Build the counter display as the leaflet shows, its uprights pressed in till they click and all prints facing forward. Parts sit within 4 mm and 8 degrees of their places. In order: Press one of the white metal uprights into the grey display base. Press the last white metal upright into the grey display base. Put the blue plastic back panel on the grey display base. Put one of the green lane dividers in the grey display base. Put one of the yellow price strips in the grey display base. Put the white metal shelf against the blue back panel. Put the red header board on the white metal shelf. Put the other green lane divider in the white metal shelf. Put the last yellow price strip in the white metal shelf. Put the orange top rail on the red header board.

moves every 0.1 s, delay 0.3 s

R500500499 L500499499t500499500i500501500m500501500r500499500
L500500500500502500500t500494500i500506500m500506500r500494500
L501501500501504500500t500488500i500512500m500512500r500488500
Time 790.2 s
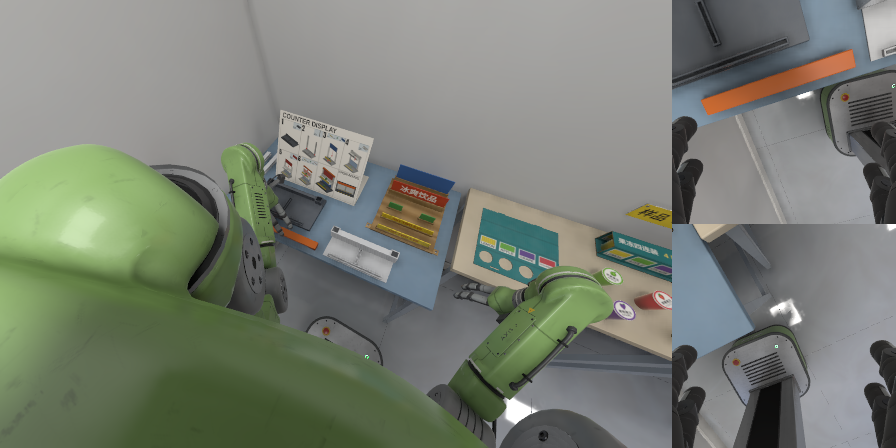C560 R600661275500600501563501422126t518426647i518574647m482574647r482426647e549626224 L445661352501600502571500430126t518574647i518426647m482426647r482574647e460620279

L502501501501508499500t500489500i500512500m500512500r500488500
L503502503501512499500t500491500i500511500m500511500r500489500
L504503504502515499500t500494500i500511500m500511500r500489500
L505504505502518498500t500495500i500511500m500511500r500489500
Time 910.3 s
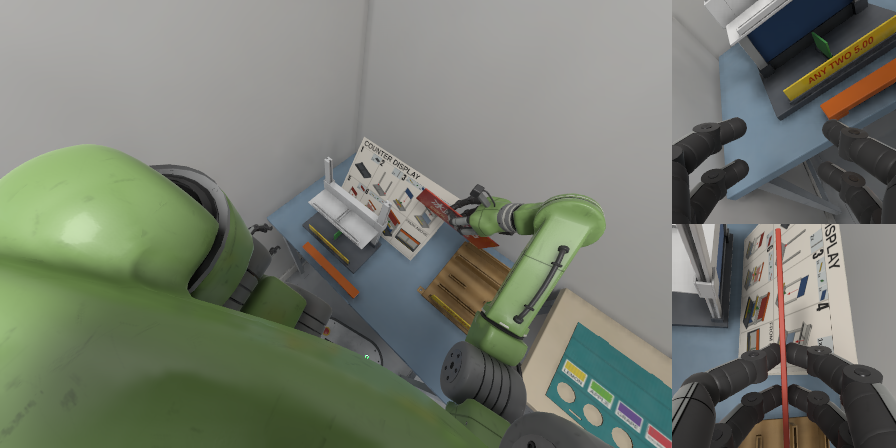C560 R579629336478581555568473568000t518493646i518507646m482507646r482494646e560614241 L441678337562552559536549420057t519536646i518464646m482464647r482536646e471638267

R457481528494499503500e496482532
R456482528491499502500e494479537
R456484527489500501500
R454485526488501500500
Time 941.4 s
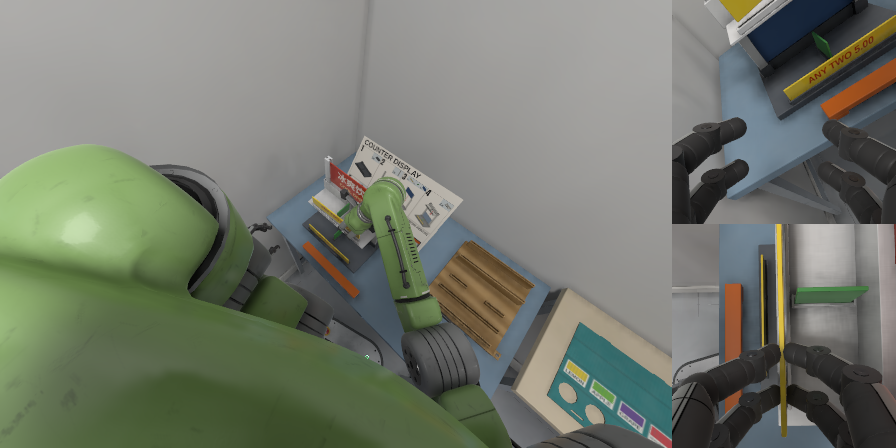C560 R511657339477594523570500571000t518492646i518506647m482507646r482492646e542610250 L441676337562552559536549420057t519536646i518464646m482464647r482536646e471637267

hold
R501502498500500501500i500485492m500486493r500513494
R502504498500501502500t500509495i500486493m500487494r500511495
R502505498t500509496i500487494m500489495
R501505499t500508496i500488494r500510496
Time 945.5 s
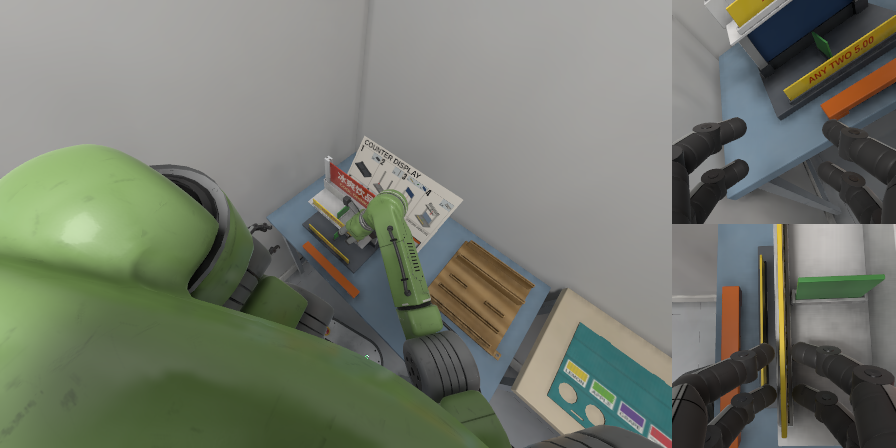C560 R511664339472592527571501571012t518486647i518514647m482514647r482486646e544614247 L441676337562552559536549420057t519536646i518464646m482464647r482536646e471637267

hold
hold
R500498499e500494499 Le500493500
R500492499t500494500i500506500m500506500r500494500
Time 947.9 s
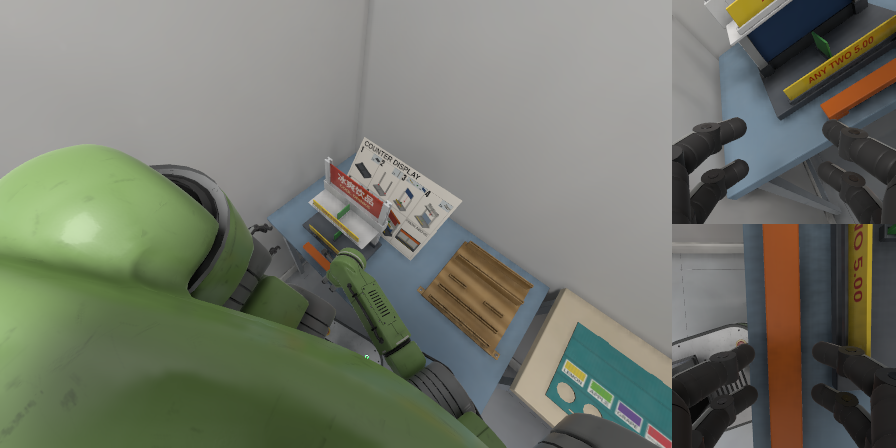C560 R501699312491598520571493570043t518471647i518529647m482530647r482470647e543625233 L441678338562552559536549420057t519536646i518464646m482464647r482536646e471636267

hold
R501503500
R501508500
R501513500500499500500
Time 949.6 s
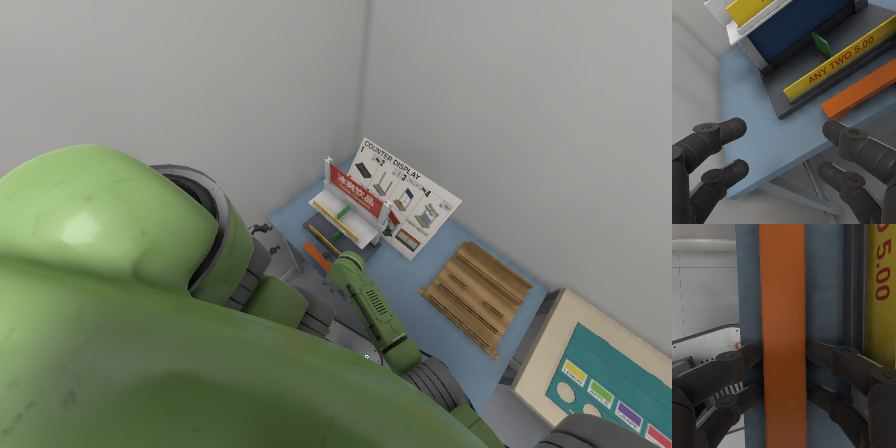C560 R501707313490598520571493570033t518476647i518524646m482525647r482475646e543627235 L441678337562552559536549420057t519536646i518464646m482464647r482536646e471636267

Rt500507497i500490497m500490497r500509497
Rt500520492i500472488m500472488r500527489
Rt500531484i500457476m500458475r500541476
Rt500533482i500455473m500456472r500544473
R500493500t500532483i500456474m500457473r500543474
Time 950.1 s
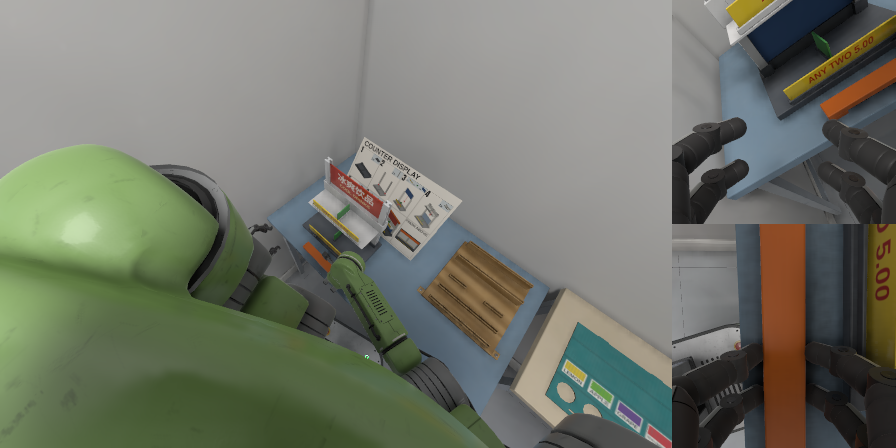C560 R501707313490598520571493570028t519479646i518523646m482522647r482478646e543627235 L441678337562552559536549420057t519536646i518464646m482464647r482536646e471636267

R500484500
R500472500501500501500m500457474
R499462499502500501500
R498452501506500503500
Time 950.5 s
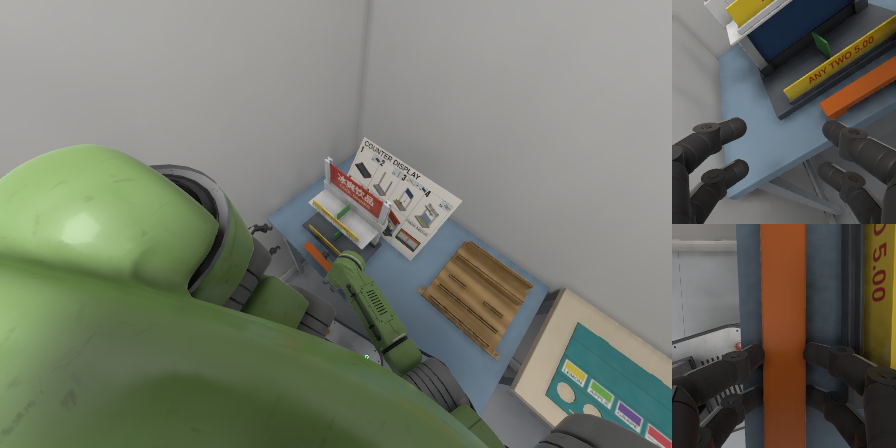C560 R501705313490598520571493570025t519480646i518521646m482520646r482479646e543627235 L441678337562552559536549420057t519536646i518464646m482464647r482536646e471636267

R498448503511500505500
R500447507514501507500
R502448510516501508500
R505449514515501507500
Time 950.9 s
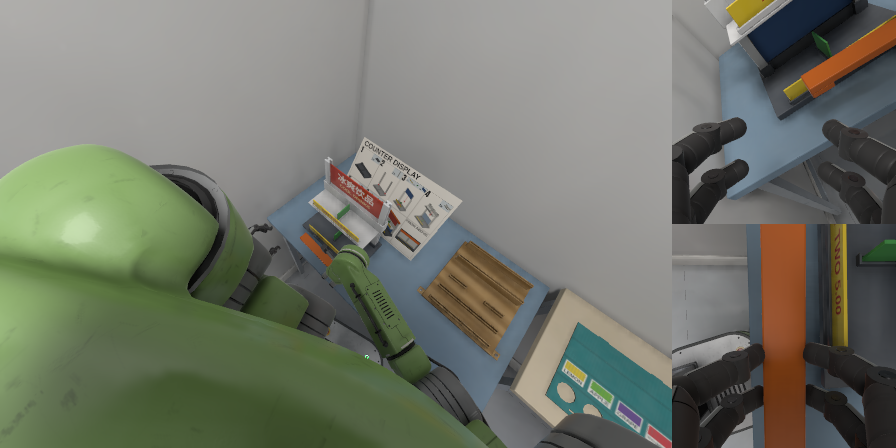C560 R500688314487596526571491570025t519480646i518521646m482520646r482479646e544623231 L441678337562552559536549420057t519536646i518464646m482464647r482536646e471636267

R507450518513501505500
R510451523508501502500e497495507
R512453525503501499500e492492519
R514454528499500497500e488487532 Le500501500
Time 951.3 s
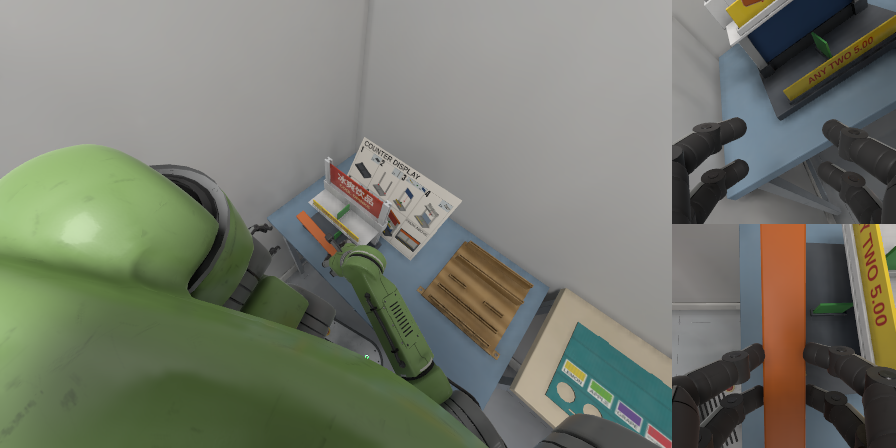C560 R501666320478586546573484566025t519480646i518521646m482520646r482479646e549620223 L441678338562552559536549420057t519536646i518464646m482464647r482536646e471636267

R515456530494500496500e485485543
R517458533490500495500e484481556
R519459535487500494500e485474565
R521465538485499493500
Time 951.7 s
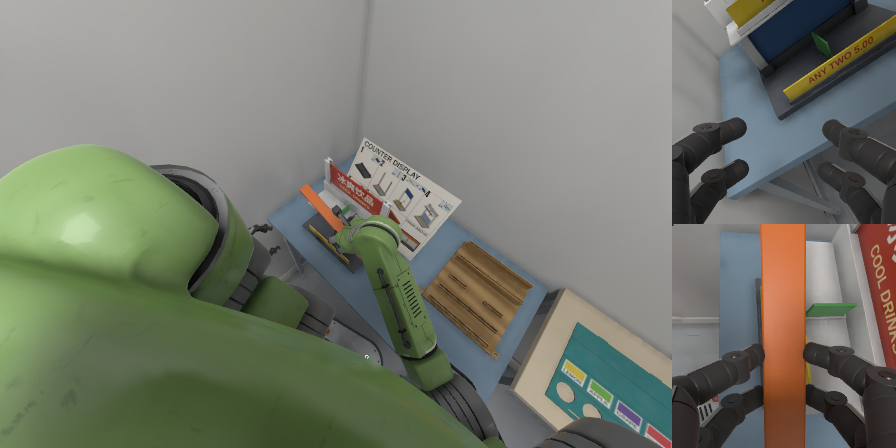C560 R506646331479585548573480565025t519480646i518521646m482520646r482479646e546617230 L441678338562552559536549420057t519536646i518464646m482464647r482536646e471636267

R522470539485499494500
R522479538488499496500
R522489535492500497500
R517498526496500499500
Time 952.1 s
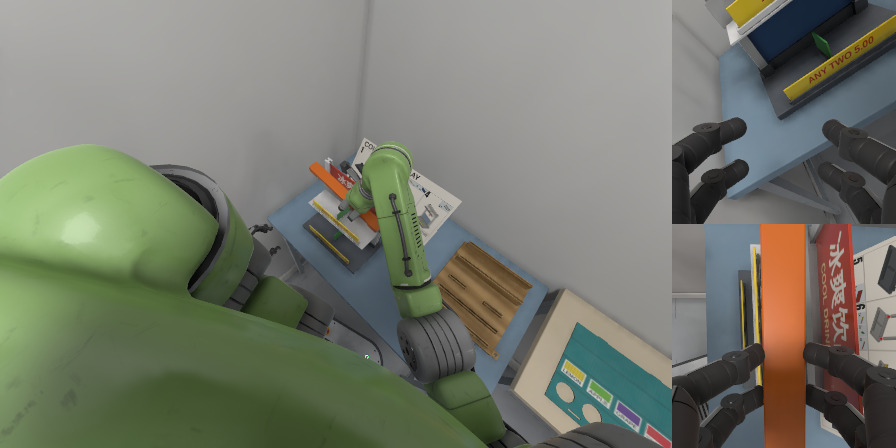C560 R515631346487594530571488569025t519480646i518521646m482520646r482479646e540606255 L441679337562552559536549420057t519536646i518464646m482464647r482536646e471637267

R512502516
R506502507
hold
hold
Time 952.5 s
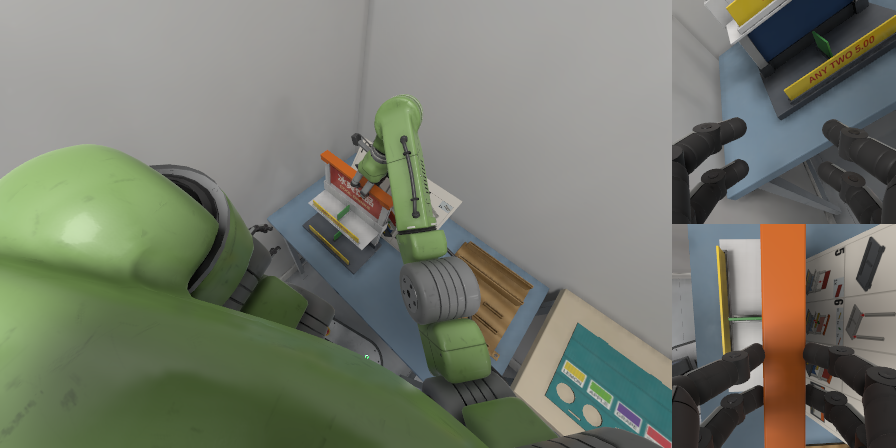C560 R523628359490598518570494571025t519480646i518521646m482520646r482479646e540592274 L441679337562552559536549420057t519536646i518464646m482464647r482536646e471636266

hold
R500501498502499500500
R500503497502498500500
R500505497
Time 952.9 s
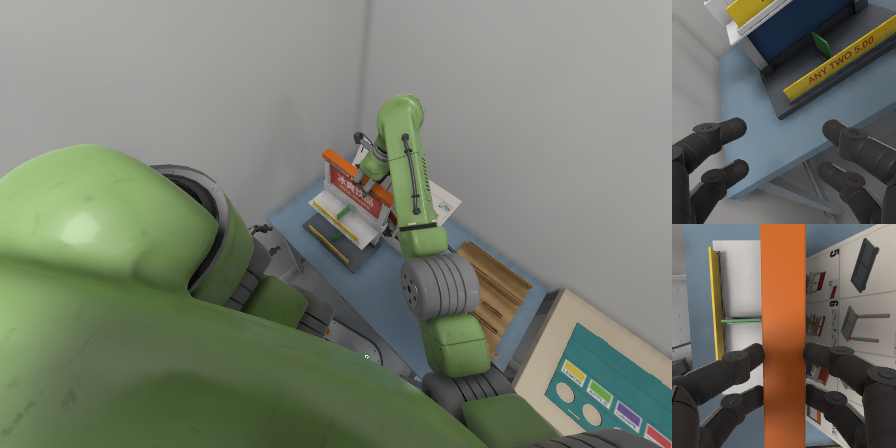C560 R523629361490598519570493571025t519480646i518521646m482520646r482479646e541592276 L441678337562552559536549420057t519536646i518464646m482464647r482536646e471637267

R500505498
R501506498
R501505498
R500505498
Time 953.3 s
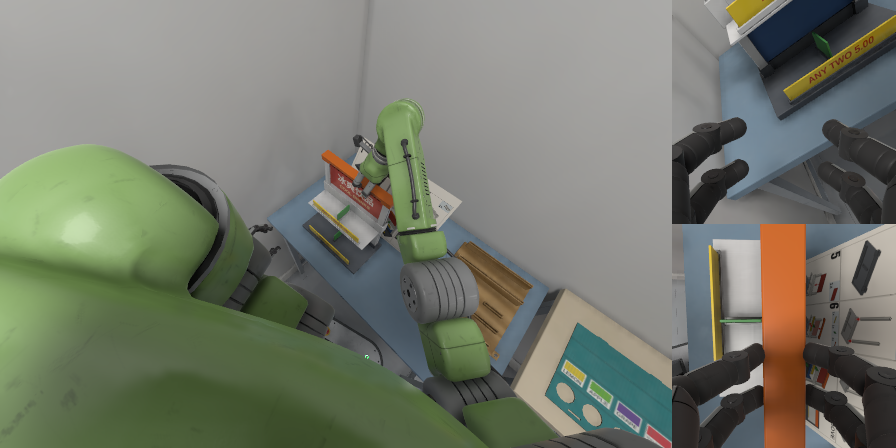C560 R523630360489597521569492572025t519480646i518521646m482520646r482479646e541594275 L441679337562552559536549420057t519536646i518464646m482464647r482536646e471637266

R500504499
R500503499
R501501498
hold
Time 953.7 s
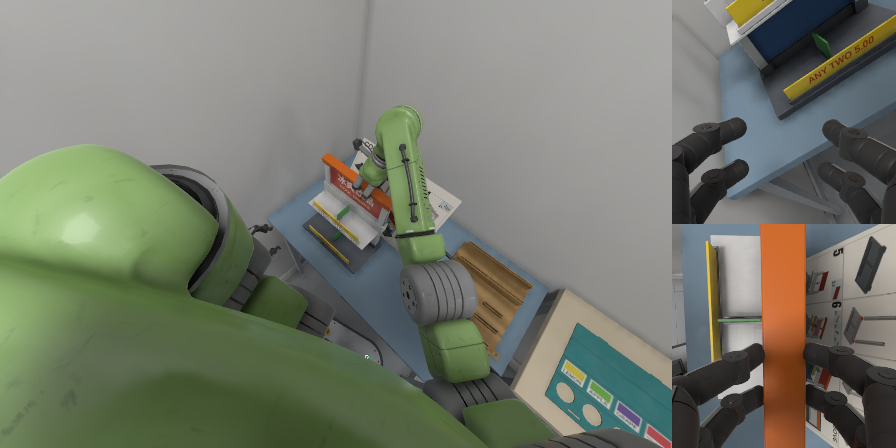C560 R523633360489597521569492572025t519480646i518521646m482520646r482479646e541596274 L441679337562552559536549420057t519536646i518464646m482464647r482536646e471637267

hold
Rt500524489i501465483m501466483r501534483
Rt500509497i500487496m500487496r500513496
Rt500499500i500500501m500500501r500500501
Rt500499500i500501500m500501500r500499500
Rt500498500i500501500m500501500r500499500
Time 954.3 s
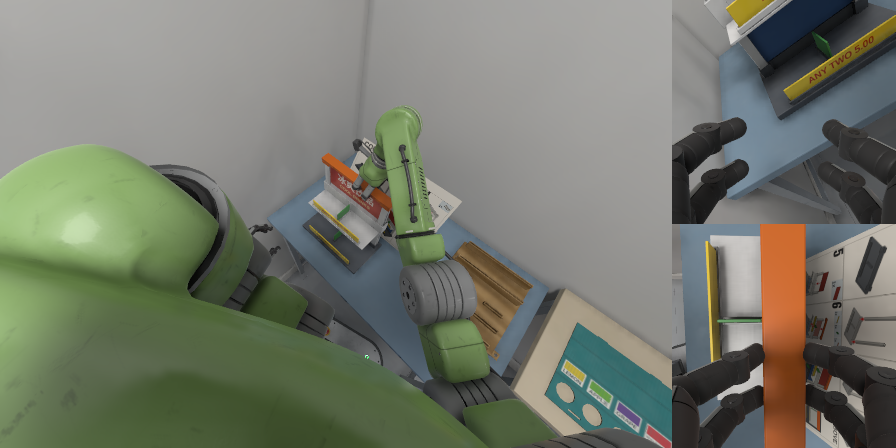C560 R523633360489597521569492572025t519480646i518521646m482520646r482479645e541596274 L441679337562552559536549420057t519536646i518464646m482464647r482536646e471637267

Ri500501499m500501499r500499499
Rt500494500i500505500m500506500r500495500
Rt500493500i500506500m500507500r500493500
Rt500495500i500504500r500495500
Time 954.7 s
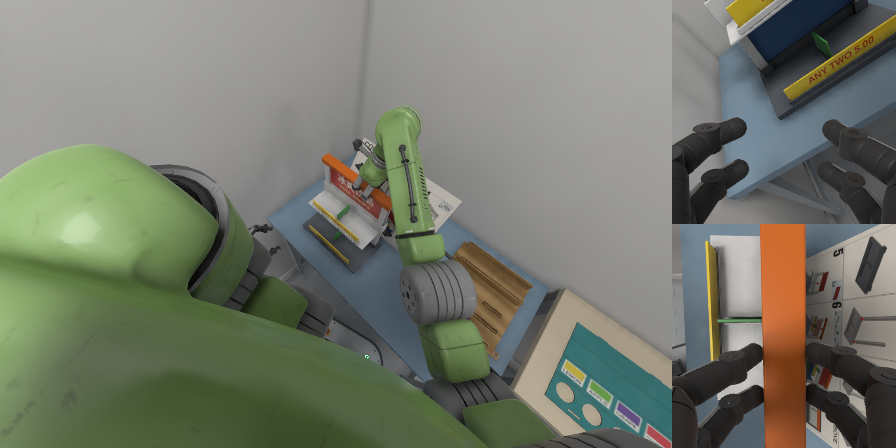C560 R523633360489597521569492572030t519478646i518524646m482523647r482477646e541596274 L441679337562552559536549420057t519536646i518464646m482464647r482536646e471637267

Rm500503500r500498500
Ri500501500
R500493499
R501486499
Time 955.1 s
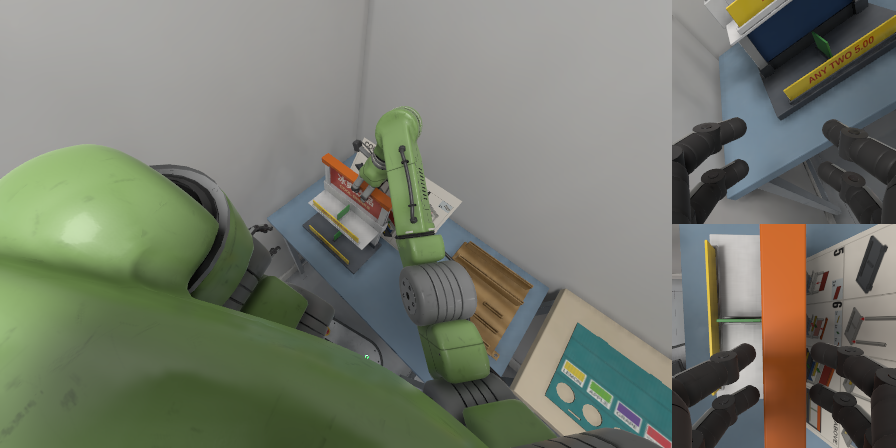C560 R523634360489597521569492572042t519471646i518529646m482529646r482471646e541596274 L441679337562552559536549420057t519536646i518464646m482464647r482536646e471637266

R505477498502501500500
R512472497504503500500
R527475495506507500500
R542481494509510500500
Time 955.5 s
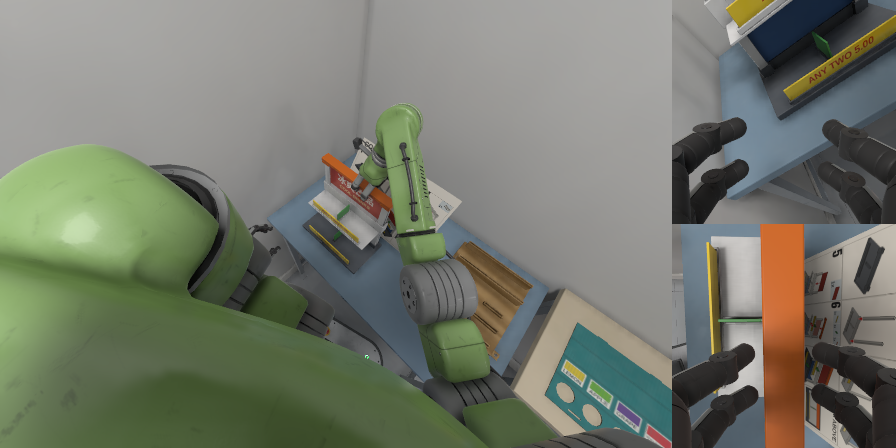C560 R523631360489597521569492572042t519471646i518529646m482530646r482471646e541595274 L441679337562552559536549420057t519536646i518464646m482464647r482536646e471637267

R551488494510512500500
R553494494511512499500
R553499494511512499500
R552502494511512499500
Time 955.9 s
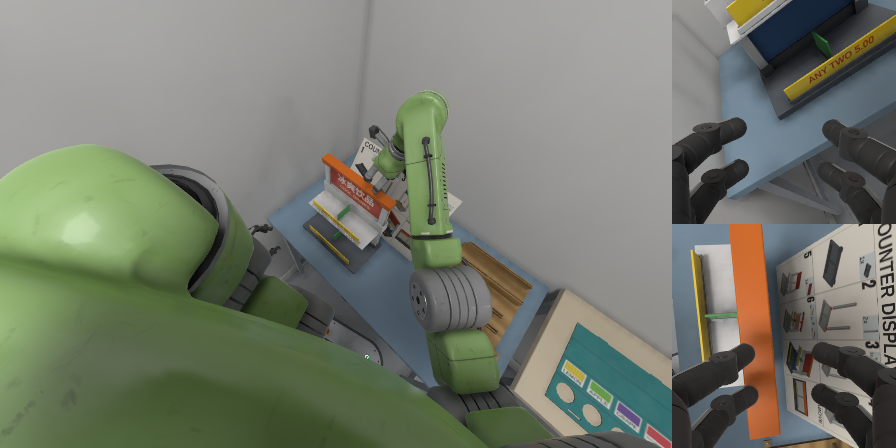C560 R534621359492595530575486564042t519471646i518529646m482530646r482471646e545594270 L442679337562552559536549420057t519536646i518464646m482464647r482536646e472637266

R552504494511513499500e513523481 Le500499500
R551507494511513499500
R551510494511512499500
R550512494511511499500
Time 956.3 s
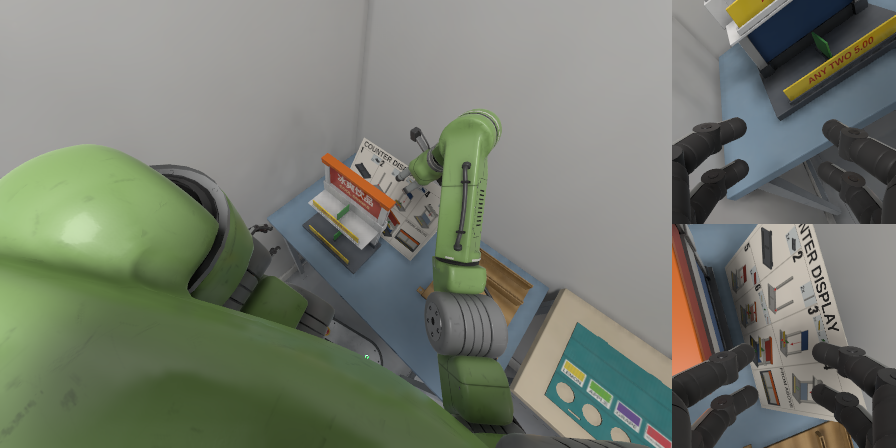C560 R556620358499589546585477547042t519471646i518529646m482530646r482471646e551601261 L441678337562552559535549420057t519536646i518464646m482464647r482536646e471637267

R545512494509509499500e505511489 Le501504500
R539510495507507499500
R528507496505504499500
R518505497502502499500
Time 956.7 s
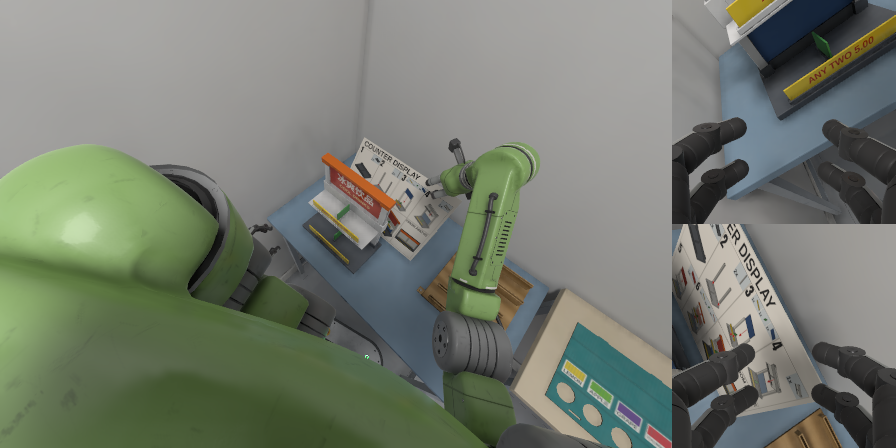C560 R578624356509580559592471527042t519471646i518529646m482530646r482471646e556610254 L441678337562552559536549420057t519536646i518464646m482464647r482536646e471636267

R508502498
R502499499
hold
hold
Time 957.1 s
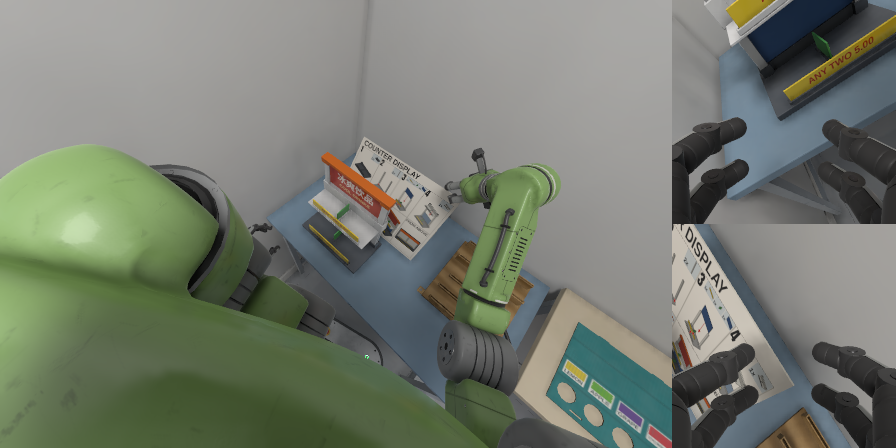C560 R591626355513576563593468519042t519471646i518529646m482530646r482471646e559612250 L441677337562552559535549420057t519536646i518464646m482464647r482536646e471636267

hold
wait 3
R499499499
hold
hold
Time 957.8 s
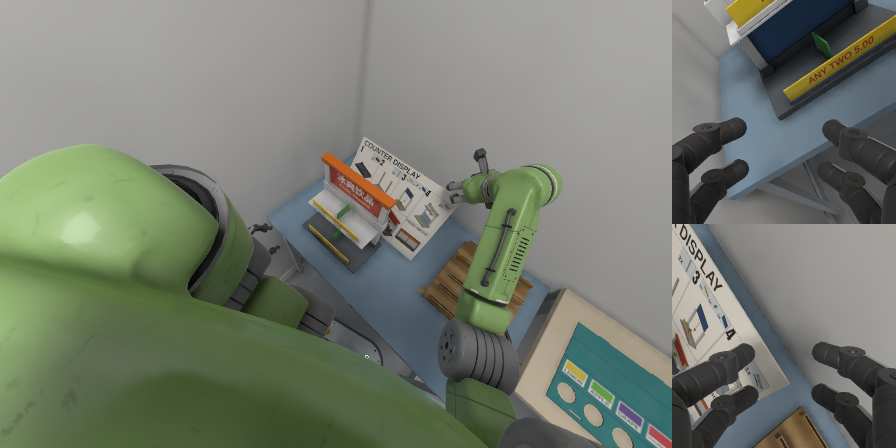C560 R592626355514576563593468518042t519471646i518529646m482530646r482471646e559612251 L441677337562552559536549420057t519536646i518464646m482464647r482536646e471636267

hold
hold
hold
hold
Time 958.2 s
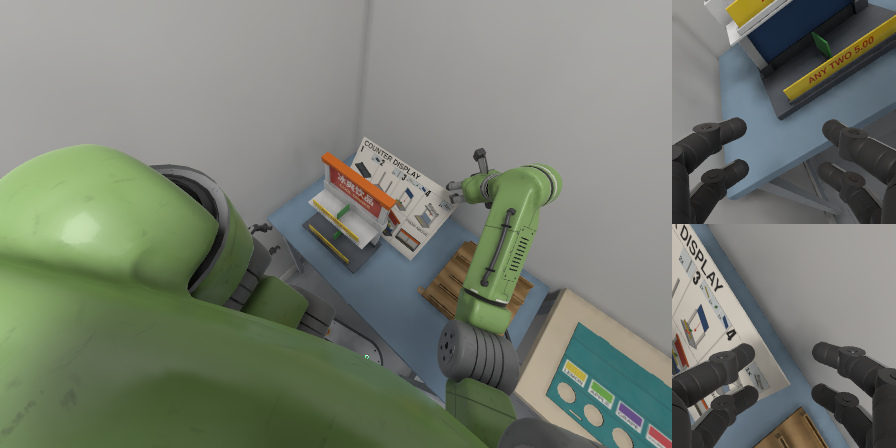C560 R592626355514576563593468518042t519471646i518529646m482530646r482471646e559612251 L441677337562552559536549420057t519536646i518464646m482464647r482536646e471636267

hold
hold
hold
hold
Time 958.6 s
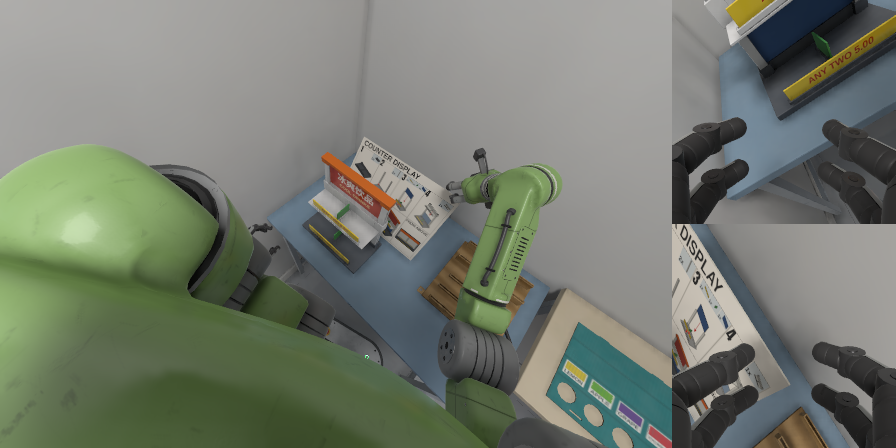C560 R592626356514576563593468518042t519471646i518529646m482530646r482471646e559612251 L441677337562552559535549420057t519536646i518464646m482464647r482536646e471636267

done
